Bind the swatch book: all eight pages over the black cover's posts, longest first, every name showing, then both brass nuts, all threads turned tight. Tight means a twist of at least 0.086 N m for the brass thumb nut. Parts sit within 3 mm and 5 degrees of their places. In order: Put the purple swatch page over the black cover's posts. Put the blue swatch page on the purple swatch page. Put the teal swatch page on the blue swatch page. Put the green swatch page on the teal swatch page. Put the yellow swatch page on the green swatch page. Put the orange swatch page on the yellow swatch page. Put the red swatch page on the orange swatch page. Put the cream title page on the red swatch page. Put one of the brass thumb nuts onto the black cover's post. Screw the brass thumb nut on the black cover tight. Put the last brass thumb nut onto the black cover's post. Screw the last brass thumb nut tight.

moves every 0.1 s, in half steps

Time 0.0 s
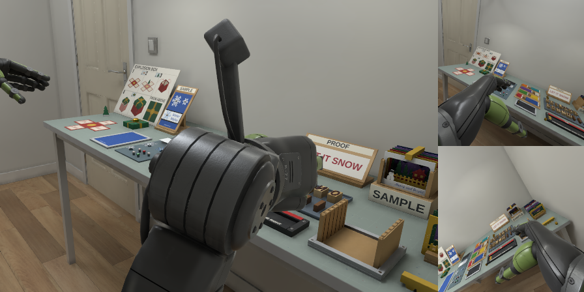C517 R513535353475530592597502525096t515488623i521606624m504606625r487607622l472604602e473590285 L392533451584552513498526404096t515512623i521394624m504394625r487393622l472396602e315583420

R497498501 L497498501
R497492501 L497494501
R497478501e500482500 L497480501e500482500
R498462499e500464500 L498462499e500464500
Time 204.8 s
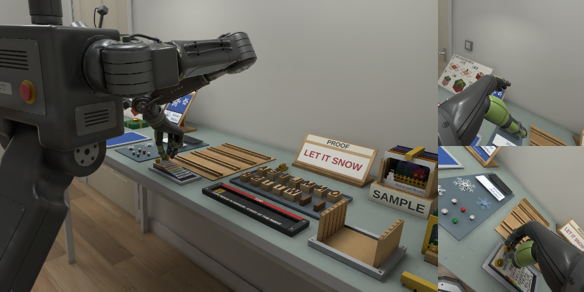C517 R460592516500600500559500581012t515533625i524559626m506561626r490540566l479539559e511509479 L434516566585552508493526404096t515512623i521394624m504394625r487393622l472396602e355565539

Ri500495500m500494500
Rt500500499i500499499m500494499
Rm500494500
Rt501506499i499495499m500499499
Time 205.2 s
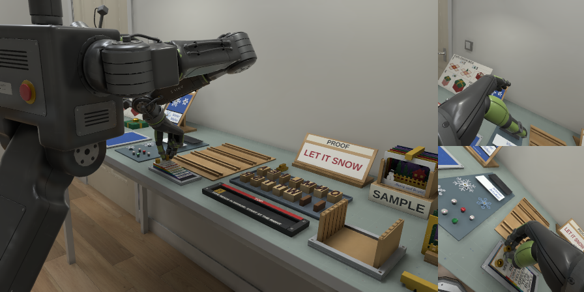C517 R460592516500600500559500581010t515533624i524559625m506556626r490540566l479539559e511509479 L435516566585552508493526404096t515512623i521394624m504394625r487393622l472396602e355565539

Rt501512497i499492498m500498498r500501498l500500499
Rt501514496i498491498m500497497r500500497l500500497
Rr500500497
R500498500500516500500m500496498r500500497l501500497
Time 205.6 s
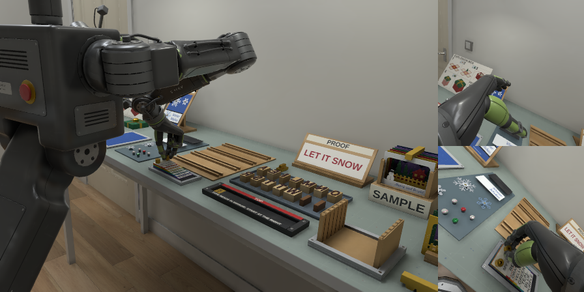C517 R460592516500600500560500580007t515535624i524558626m506556625r490540563l479539557e511509479 L434516566585552508493526404096t515512623i521394624m504394625r487393622l472396602e355565539

R499498499500544500500t501511497r500500497
R499498499500572500500r500500497l501501498
R497498500501592499500
R497500500501604499500t504513496m500494498r500501497l500500498e452534537
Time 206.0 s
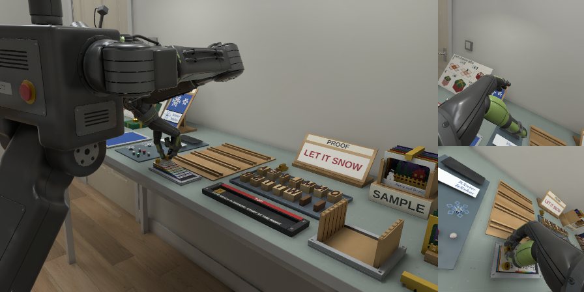C517 R460592516500600500594500535006t513535624i524557626m506557625r490540560l479540554e504515485 L434516566585552508493526404096t515512623i521394624m504394625r487393622l472396602e355565539

R499500499500608500500t505514495i498492497l500500498e446502537
R499498499500608500500t505516495m499493497r500501498l500500498e451484530 Le499498496
R499498501501608499500i498491496r499501498l500501498e463490520 Le501500499
R499498501501608499500t504515495
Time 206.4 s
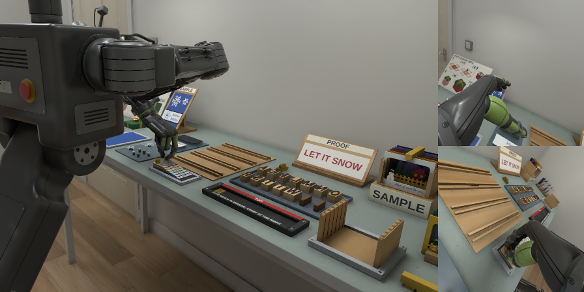C517 R460592516501600500590499456006t514537624i524557626m506557625r490541557l479541552e494515491 L434516566585552508493526404096t515512623i521394624m504394625r487393622l472396602e355565539

R500498500501608501500r500501499l500501499
R501498499501608501500
R501498499501608501500
R500498500500600500500
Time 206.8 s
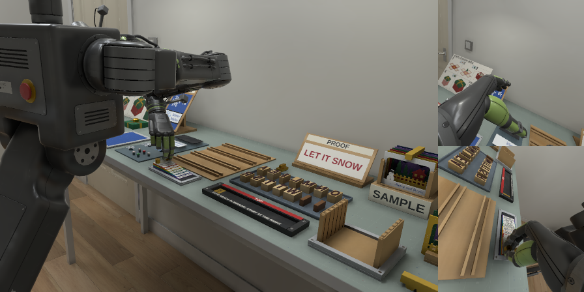C517 R460592516500600500530500405006t514537624i524558626m506557625r490542556l478541551e497521490 L435516566585552508493526404096t515512623i521394624m504394625r487393622l472396602e355565539

R500498500500584500500e527512481
R500498500500558500500t504511496i498490497m500494497r499501499
R500498500503526500500t503509497i498491497m500495497
Rm500495498
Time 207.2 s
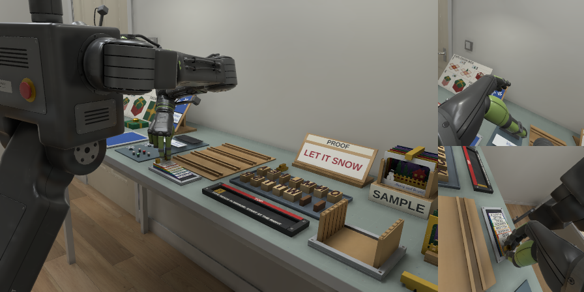C517 R460592517500600500495500400006t515536624i525558626m506556625r490543556l478541551e501523487 L435516566585552508493526404096t515512623i521394624m504394625r487393622l472396602e355565538

Rt503510497
R501498499500498500500t503512497i497490497
R501498499500494500500t501506499i498495499m500497499
R500498497500490500500t500500499i501500500m500500499
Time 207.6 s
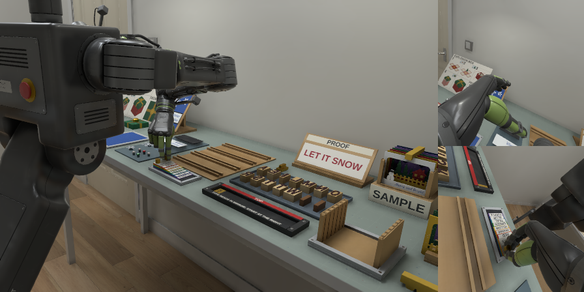C517 R460592517500600500496500400007t515536625i525559627m506557625r490543556l478541551e501523487 L435516566585552508493526404096t515512623i521394624m504394625r487393622l472396602e355565538

R500498497500474500500t500498500i500502500m500502500
R500498497500450500500t500496499i500504499m500504499
R501496496500426500500t500494500i500507499m500506500r500499502l500499502
R500496494501408501500i499505499m500506500r500498506l501497503
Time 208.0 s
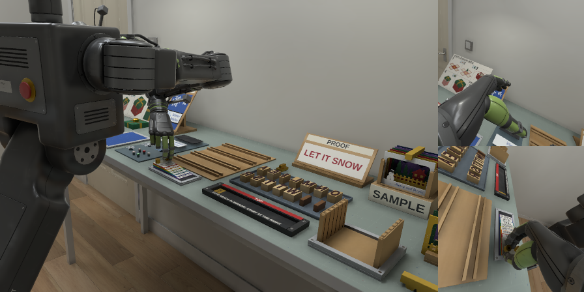C517 R460592516500600500538500408017t515531624i525564626m506562625r490542557l478541552e497522490 L434516566585552508493526404096t515512623i521394624m504394625r487393622l472396602e355565538

R501498496500398500500t500498501i499502500m500503501r500498506l501498505
R501498496501394499500r501498504
R501498496500394500500i499499500m501500500r500500504l500500502
R501498496500394500500l500500502
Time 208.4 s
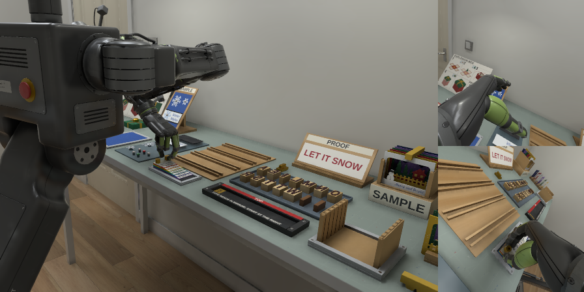C517 R460592516500600500593500463019t515530625i524565626m506564625r490540563l479539556e495516491 L434516566585552508493526404096t515512623i521394624m504394625r487393622l472396602e355565538

R503498497500394500500i500499500r500501503e510458493
R503498497500396500500r500500502l500500502
R501498496500396500500
R500498497500394500500l501500502e551490466
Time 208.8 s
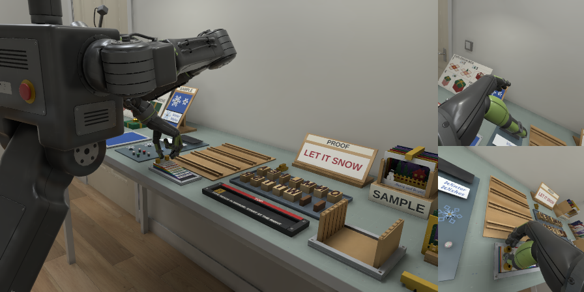C517 R460592516500600500591500540019t515530625i524564626m507564625r490540566l478539558e499507489 L434516566585552508493526404096t515512623i521394624m504394625r487393622l472396602e356565539

R500500497500402500500e568514454
R503500497500418500500
R503498497500444500500
R500496497500474500500
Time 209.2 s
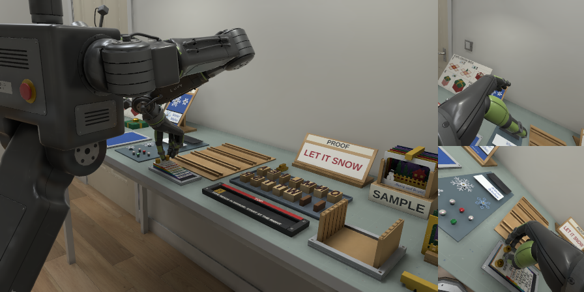C517 R461592516500600500559500581019t515530625i524564626m507564625r490540566l479539560e510507480 L435516566585552508493526404096t515512623i521394624m504394625r487393622l472396602e355565539

R499498499
hold
hold
hold
Rt500507499i500494499m500495500
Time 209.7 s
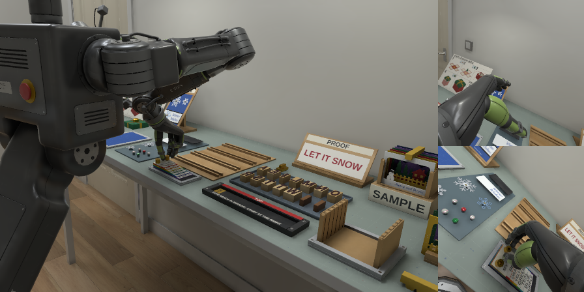C517 R460592516500600500558500581018t515530625i524564626m507564625r490540566l479539560e510506480 L435516566585552508493526404096t515512623i521394624m504394625r487393622l472396602e355565539

hold
Ri500494500m500495500
Rt500499500i500501500m500495500
Rt501504499i499499499m499498499
